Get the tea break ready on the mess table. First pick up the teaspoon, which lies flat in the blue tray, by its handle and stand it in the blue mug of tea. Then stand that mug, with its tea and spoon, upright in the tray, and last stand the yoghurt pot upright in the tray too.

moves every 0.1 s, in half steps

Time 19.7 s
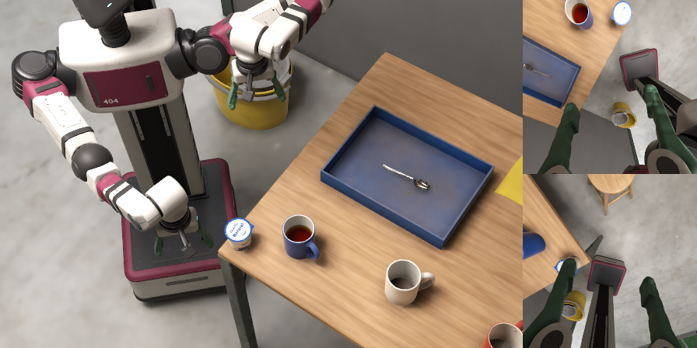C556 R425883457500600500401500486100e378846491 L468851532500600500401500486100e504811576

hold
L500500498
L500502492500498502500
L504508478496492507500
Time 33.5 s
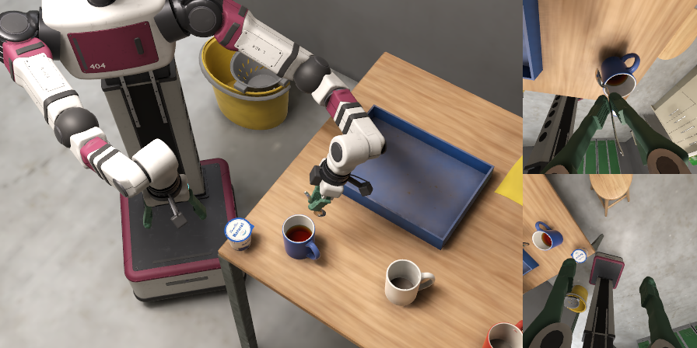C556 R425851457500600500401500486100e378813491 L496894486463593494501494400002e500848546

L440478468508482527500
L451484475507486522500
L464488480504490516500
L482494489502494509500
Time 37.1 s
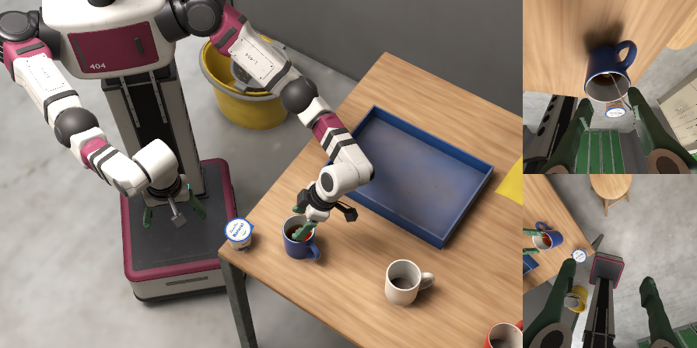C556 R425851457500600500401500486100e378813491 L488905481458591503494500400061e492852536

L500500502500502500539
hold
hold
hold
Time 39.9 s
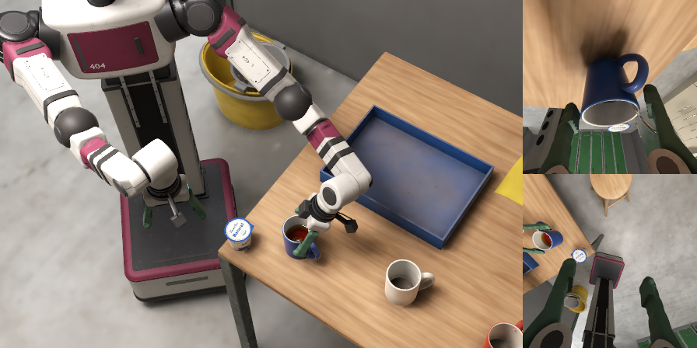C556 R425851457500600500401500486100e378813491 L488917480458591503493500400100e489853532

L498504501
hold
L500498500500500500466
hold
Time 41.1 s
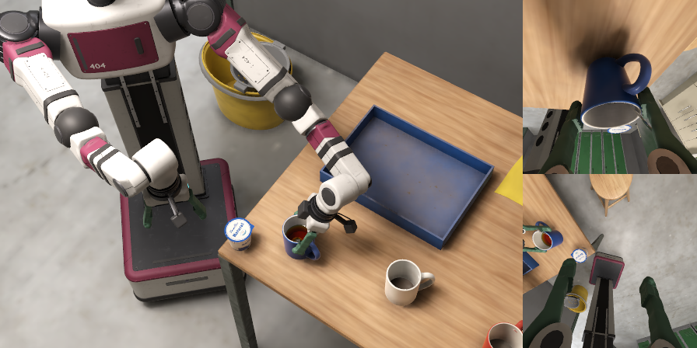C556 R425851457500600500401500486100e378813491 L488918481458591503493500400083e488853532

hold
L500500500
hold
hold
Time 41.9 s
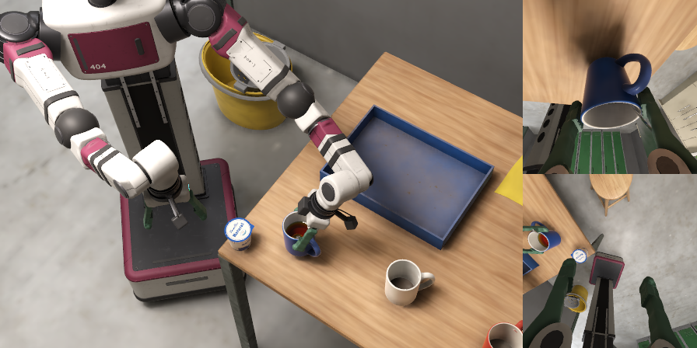C556 R425851457500600500401500486100e378813491 L489911481458591503493500400083e491853535

L524422535500496502500
L541438558500492502500
L555466576500490502500
L563488584501488502500
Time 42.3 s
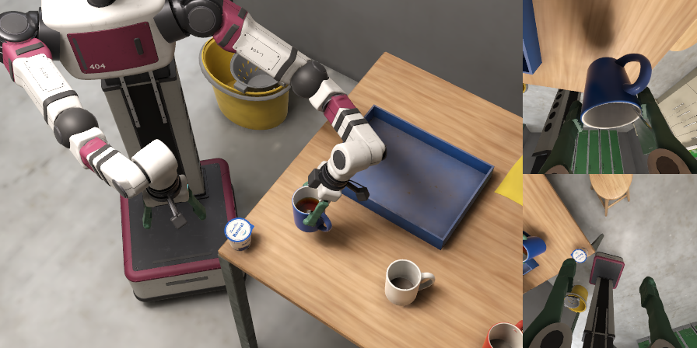C556 R425851457500600500401500486100e378813491 L497898492458591500498499400083e500849548

L565500585502488500500
L563502584500488498500
L561502586500488500500
L561502586500488500500
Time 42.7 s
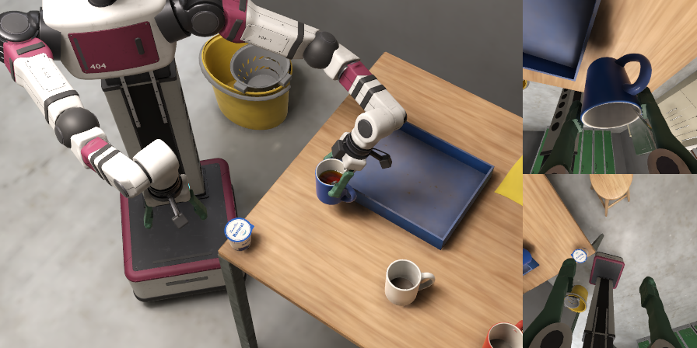C556 R425851457500600500401500486100e378813491 L509899508457590497507499400083e506843565

L563504584502488499500
L562510582502488499500
L552530571500490500500
L541552556500492500500
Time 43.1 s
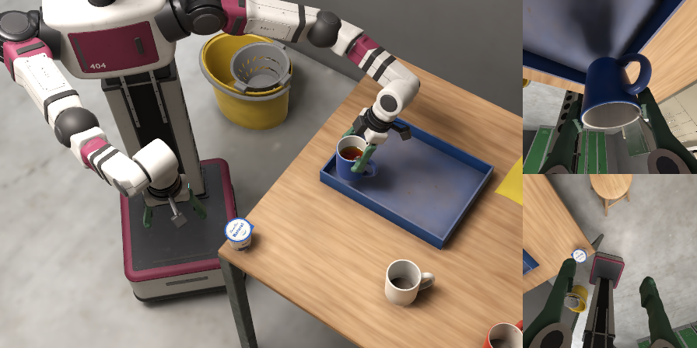C556 R425851457500600500401500486100e378813491 L523901526458590493516500401083e508839574

L523560533
L506556510
L498542500
L498526500
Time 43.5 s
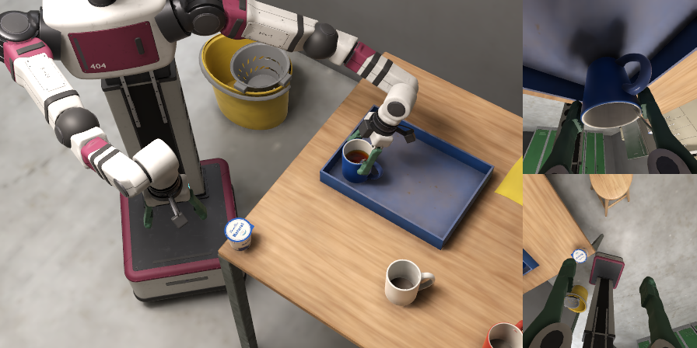C556 R425851457500600500401500487100e378813491 L528915532457590492519500402083e505845570

L498512500500500498500
L498504500500500498517
hold
hold
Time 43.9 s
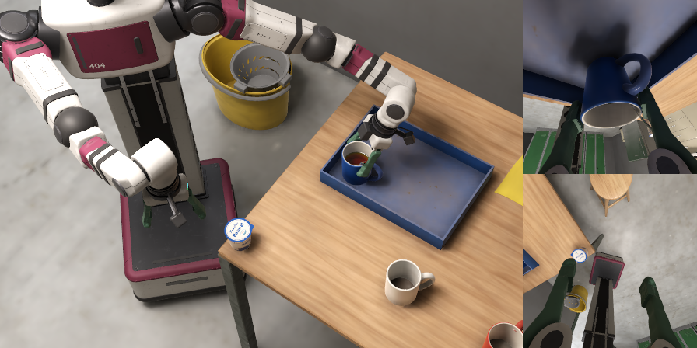C556 R425851457500600500401500486100e378813491 L527916532458590492518500402083e505846568

hold
hold
hold
L500500502
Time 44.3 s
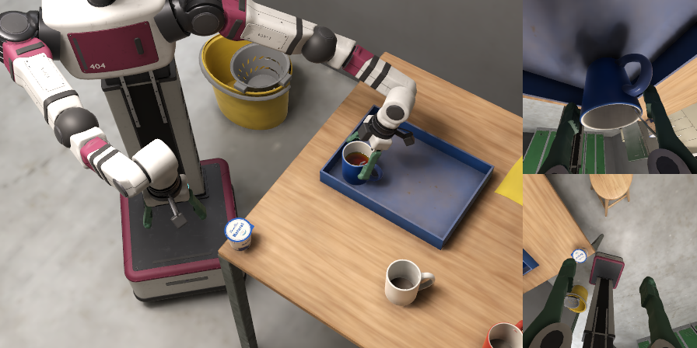C556 R425851457500600500401500486100e378813491 L527917532458590492518500402100e505846569

hold
hold
hold
L506482501500500500494
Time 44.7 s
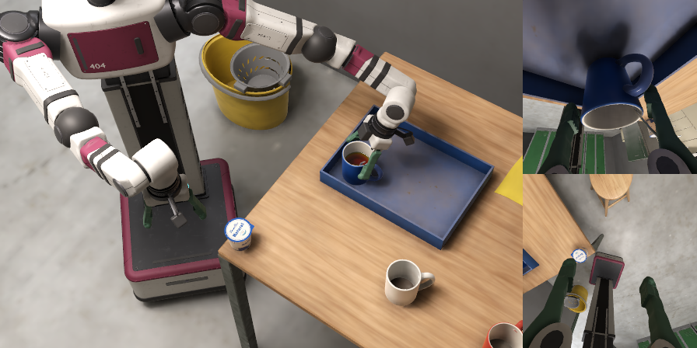C556 R425851457500600500401500486100e378813491 L527917532458591492518500402100e505846569

L514458502
L518434501500498500500
L515418498500496502500
L486424482497490503500
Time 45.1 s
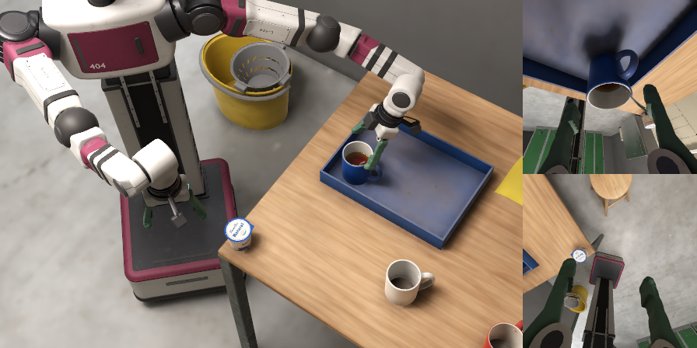C556 R425851457500600500401500486100e378813491 L531906532459591492520500402100e508839572

L450444462497482505500
L424472452496478509500
L411496446495476511500
L407510445493476511500
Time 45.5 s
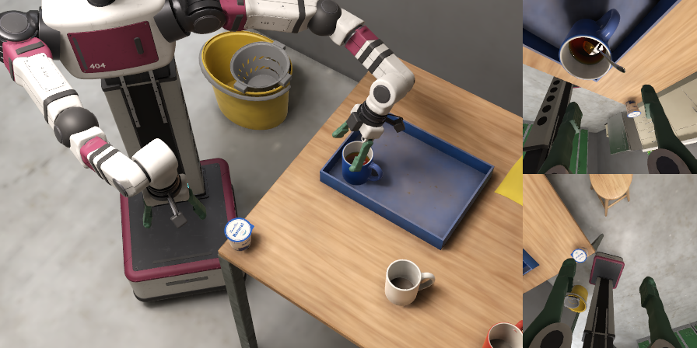C556 R425851457500600500401500486100e378813491 L516897522457588483534499406094e509836580

L407514445494476509500
L408516448494476509500
L406518447494476509500
L409518446494478509500
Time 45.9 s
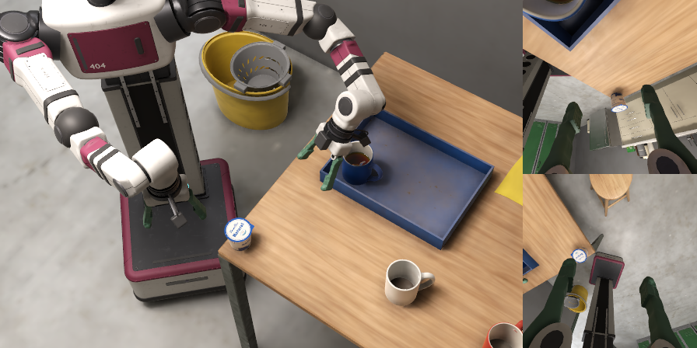C556 R425851457500600500401500486100e378813491 L496900511456585472551498414094e505843583

L409516444494478509500
L409516446494476507500
L409516446496476507500
L409516446496478509500
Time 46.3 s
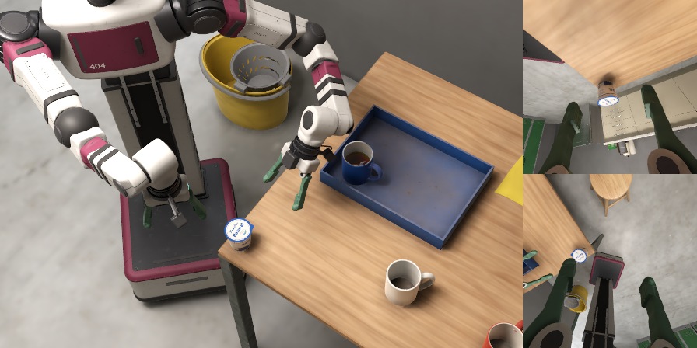C556 R425851457500600500401500486100e378813491 L477904499457582462565498424094e498856580

L409516446494478509500
L411514446494478507500
L416512450496478507500
L434510460497484505500
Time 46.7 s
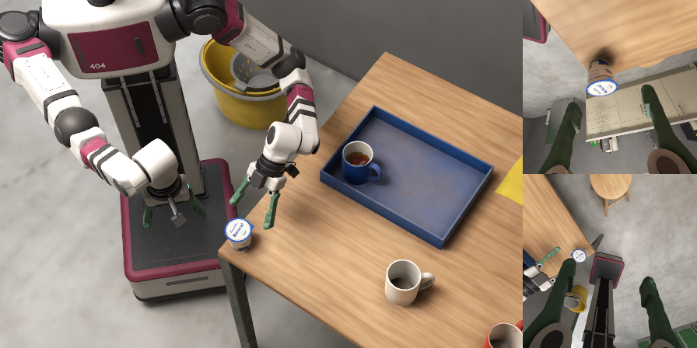C556 R425851457500600500401500486100e378813491 L460907489460578453575499434094e485870573

L453508474497490503500
L476504488500494502500
L493500496
hold
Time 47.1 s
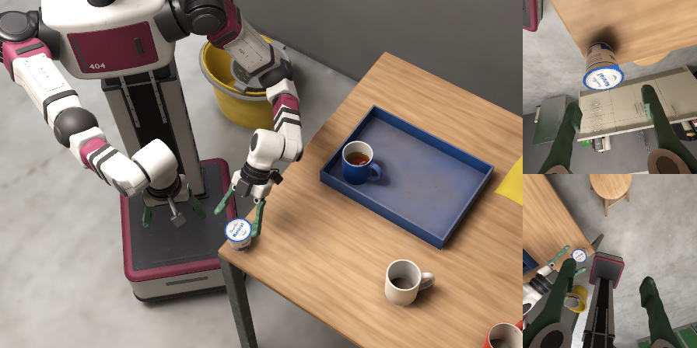C556 R425851457500600500401500486100e378813491 L451909484462577449580500440094e478874571

hold
L498514501
L495530503498502501500
L492544498
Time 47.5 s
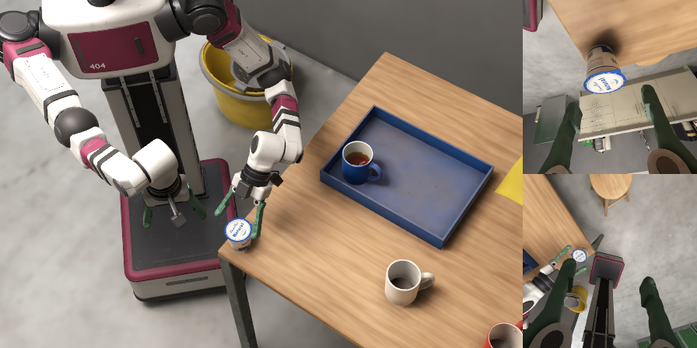C556 R425851457500600500401500486100e378813491 L451912484461576449580500439094e477875572

L493552494
L493548494
L495536495
L499518498
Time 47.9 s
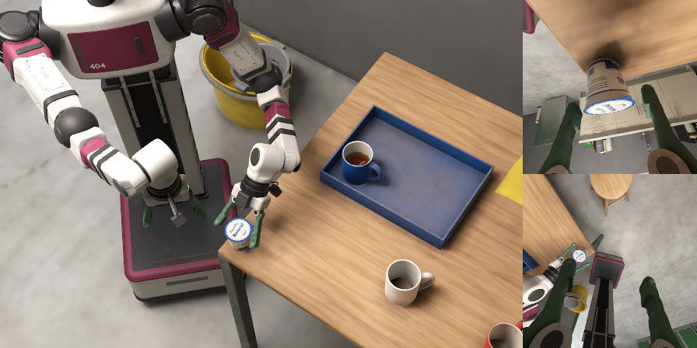C556 R425851457500600500401500486100e378813491 L449922483460576448579500439094e471878571

hold
hold
L500500500500500500469
hold
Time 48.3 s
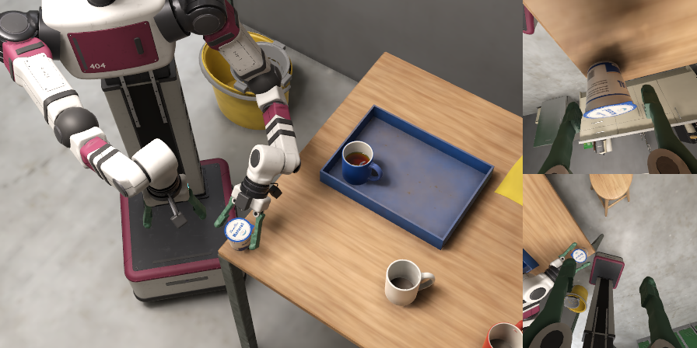C556 R425851457500600500401500486100e378813491 L449923483460576449579500439094e471878571

hold
hold
hold
hold
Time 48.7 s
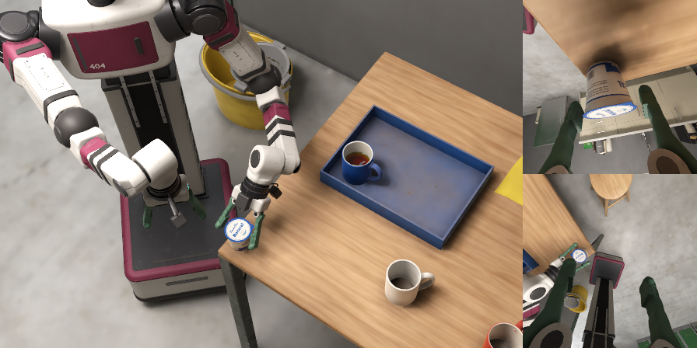C556 R425851457500600500401500486100e378813491 L449923483460576449579500439084e471879571

hold
hold
hold
hold
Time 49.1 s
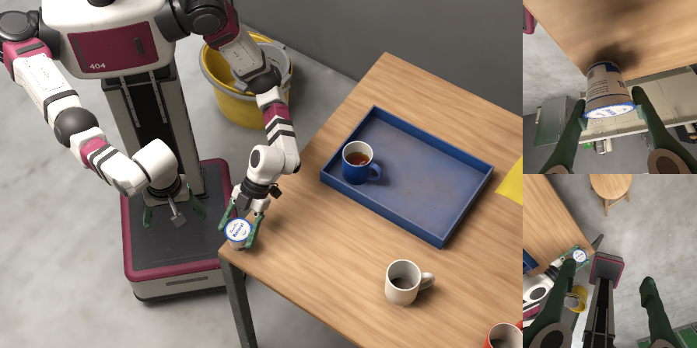C556 R425851457500600500401500486100e378813491 L449923483460576449579500439068e471879571

L500500500500500498494
hold
hold
hold
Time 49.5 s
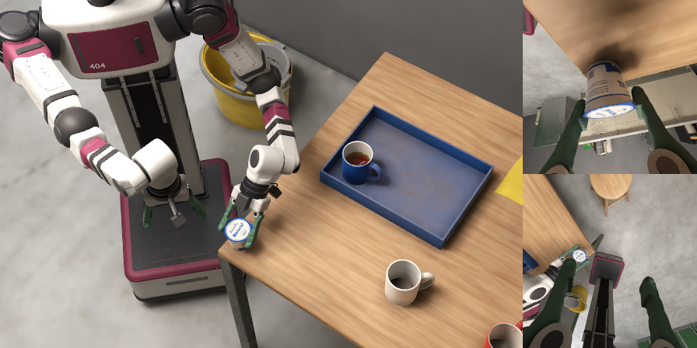C556 R425851457500600500401500486100e378813491 L449923483461576449579500439068e471879571

hold
hold
hold
L500480500
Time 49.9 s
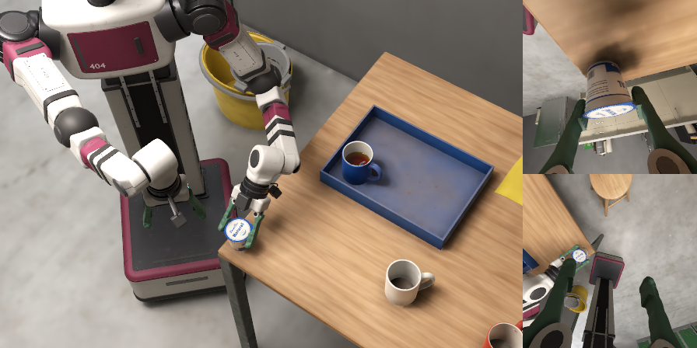C556 R425851457500600500401500486100e378813491 L449923483461576449579500439068e471879571

L504456501500498500500
L516434500500496500500
L533424500500492502500
L562436499500486502500
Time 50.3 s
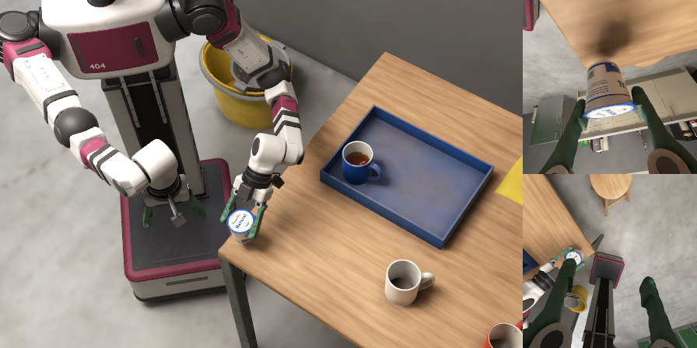C556 R425851457500600500401500486100e378813491 L452912483462576448581500441068e479874571

L587458500500480500500
L601476499500476500500
L605486500498474500500
L605492500498474500500
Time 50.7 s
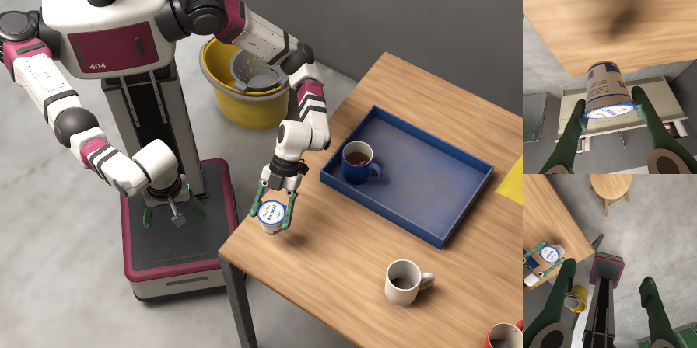C556 R425851457500600500401500486100e378813491 L474903483471576442590501457068e493863574

L605498500500474498500
L607500503500472498500
L608502507499470498500
L608504513499470498500
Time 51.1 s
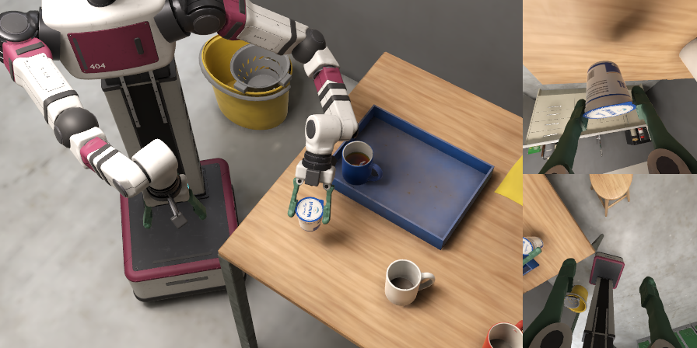C556 R425851457500600500401500486100e378813491 L498903483484576438597501476068e500854576

L606504521500470498500
L605504527500468498500
L603504533500466498500
L601504540500466500500
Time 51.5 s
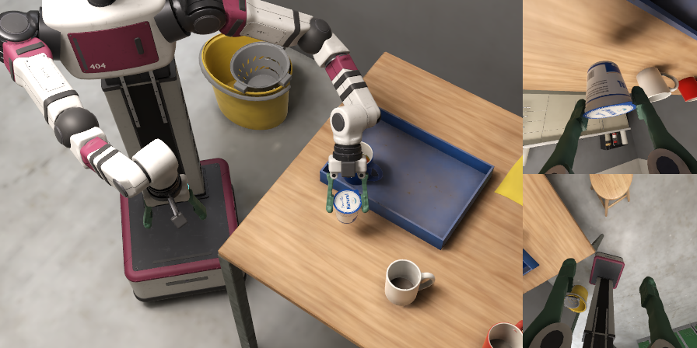C556 R425851457500600500401500486100e378813491 L521903488499577436600501499068e503849579

L598504546500464500500
L596506552500464498500
L593506555500464498500
L590504558500464498500
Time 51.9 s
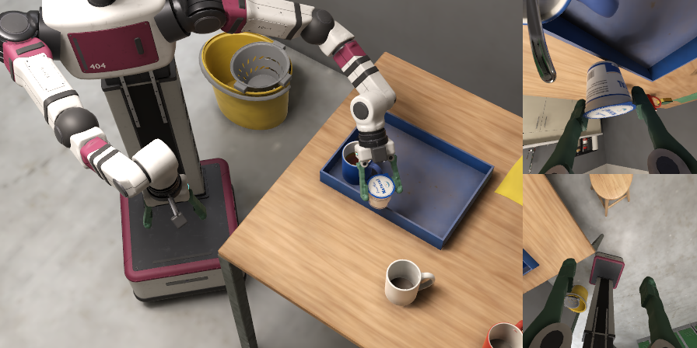C556 R425851457500600500401500486100e378813491 L542904499515577438597501525068e505845583

L589504562500462498500
L586504566500462498500
L580508566500464498500
L571528562502468499500
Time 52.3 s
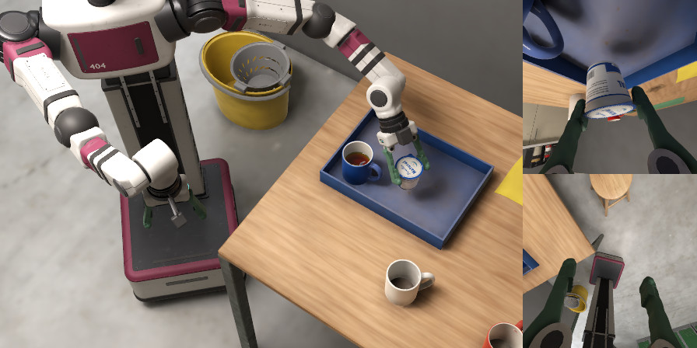C556 R425851457500600500401500486100e378813491 L561905512532576444586501551068e505842585

L559552552502474499500
L533566531500484500500
L509570513
L499556504502498499500
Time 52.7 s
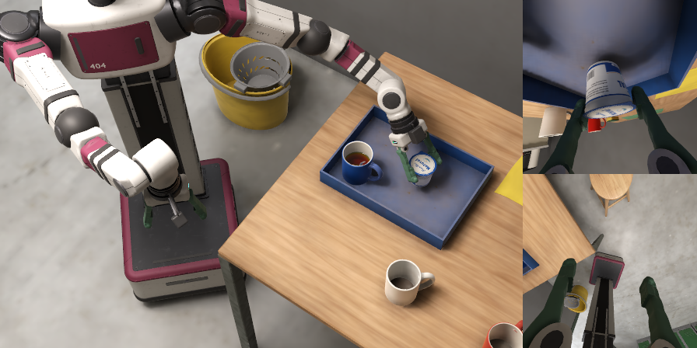C556 R425851457500600500401500486100e378813491 L570917520539576448579501561068e501852577

L496534501
L496514501
hold
L498502501
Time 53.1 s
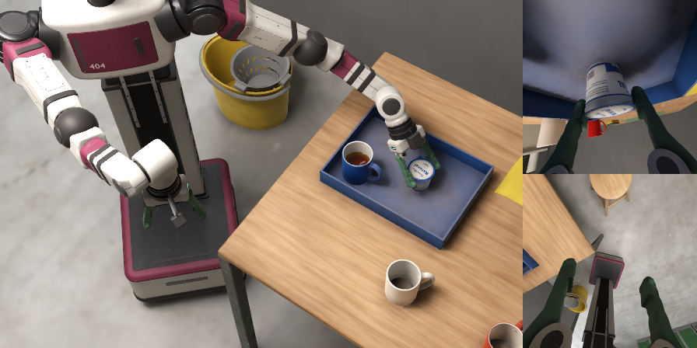C556 R425851457500600500401500486100e378813491 L569921520540577449579500562068e500854574

hold
L498504500500500500525
hold
hold
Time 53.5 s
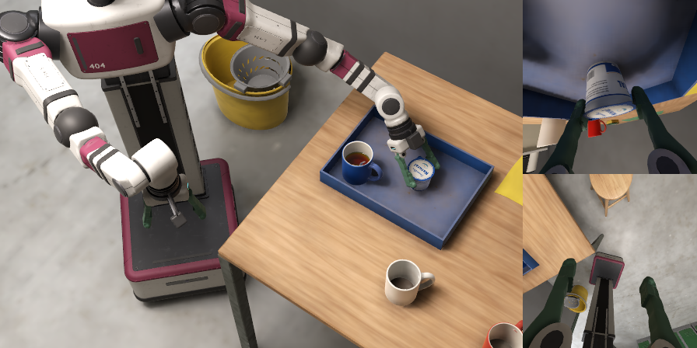C556 R424851457500600500401500486100e378813491 L569922520540576449579500562068e500855574

hold
L500500500
hold
hold
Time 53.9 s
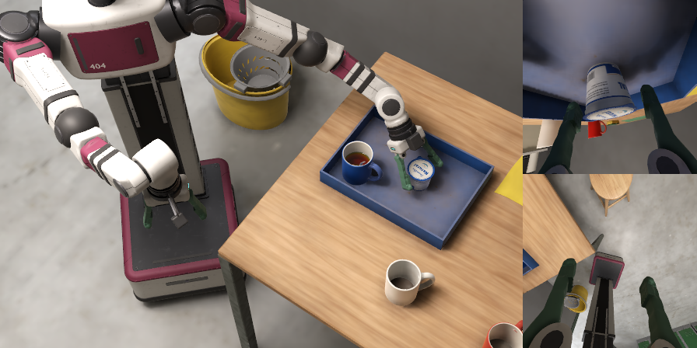C556 R425851457500600500401500486100e378813491 L569922520539577449579500562093e500855574

L500498500
L500498500500500500508
L500490502
L497478505
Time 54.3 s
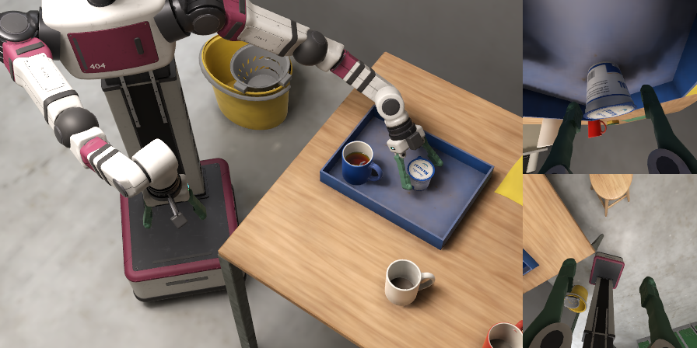C556 R425851457500600500401500486100e378813491 L569921520540577449579500562093e500854575

L493458511
L488440515
L484424521
L482414522
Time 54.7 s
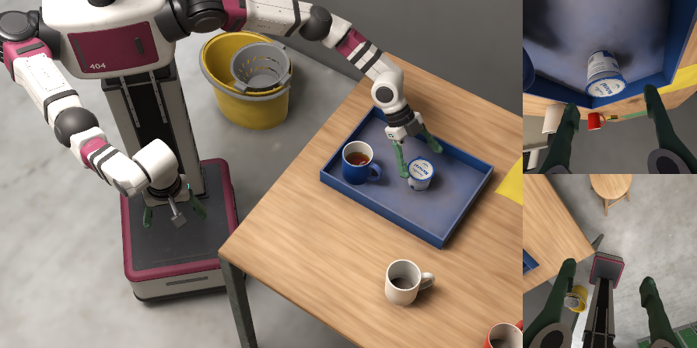C556 R425851457500600500401500486100e378813491 L567911523540577450579500562100e504843588

L480414522
L483422518
L487442511
L492464506
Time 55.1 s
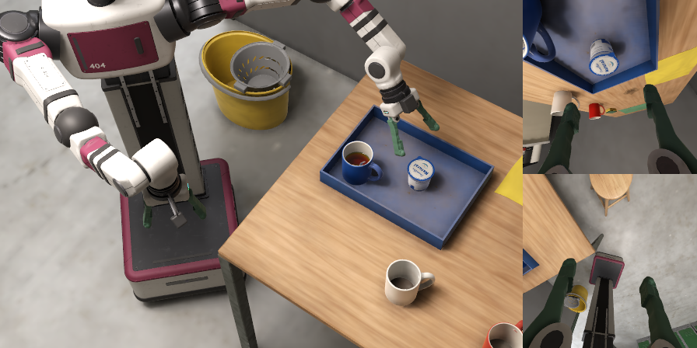C556 R425851457500600500401500486100e378813491 L564894527540577450579500562100e508823596

L497482503
hold
hold
L500500500
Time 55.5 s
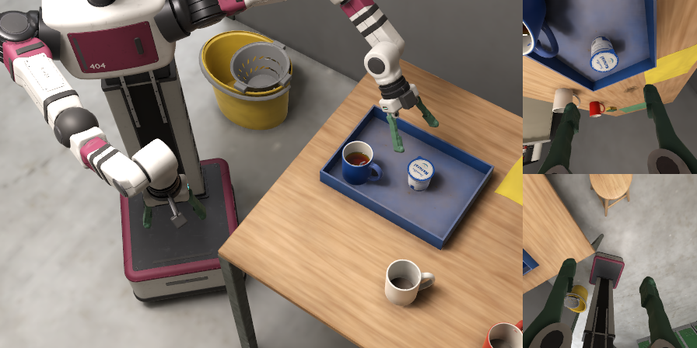C556 R425851457500600500401500487100e378813491 L563891528539577449579500562100e508819596

hold
hold
hold
hold
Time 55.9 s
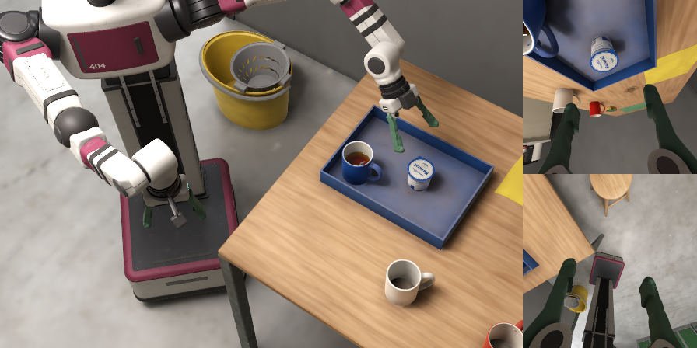C556 R425851457500600500401500486100e378813491 L563891528539577449579500562100e508819596

hold
hold
hold
hold
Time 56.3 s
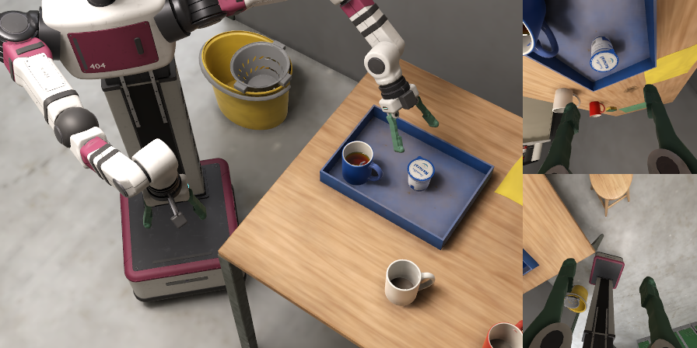C556 R425851457500600500401500486100e378813491 L563891528539577449579500562100e508819596

hold
hold
hold
hold
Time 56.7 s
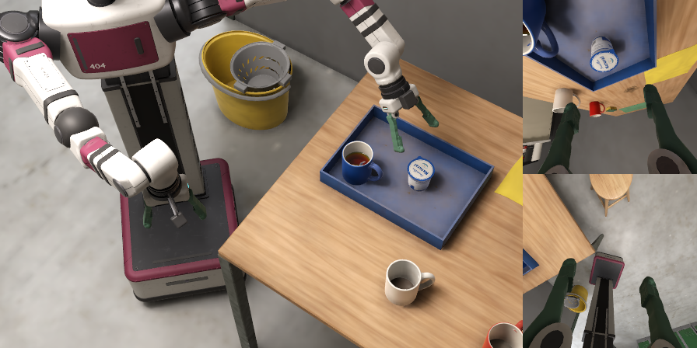C556 R425851457500600500401500486100e378813491 L563891528539577449579500562100e508819596

done
